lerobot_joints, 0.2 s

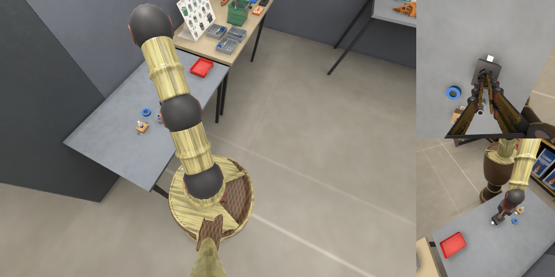R joints 54 44 2 90 0 43 -151, 421 -547 133, 0 -1 -100, -99 -11 0, 9. Torso joints 264. Camera -8 120 937, 10 -45 -89, -97 -23 0
{"j1.pos": 54.5, "j2.pos": 43.9, "j3.pos": 2.3, "j4.pos": 89.6, "j5.pos": 0.1, "j6.pos": 43.5, "j7.pos": -150.7, "grip.pos": 7, "t1.pos": 264.4}

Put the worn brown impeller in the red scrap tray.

{"j1.pos": 54.6, "j2.pos": 41.5, "j3.pos": 1.4, "j4.pos": 89.6, "j5.pos": 0.1, "j6.pos": 46.9, "j7.pos": -150.8, "grip.pos": 0, "t1.pos": 264.4}
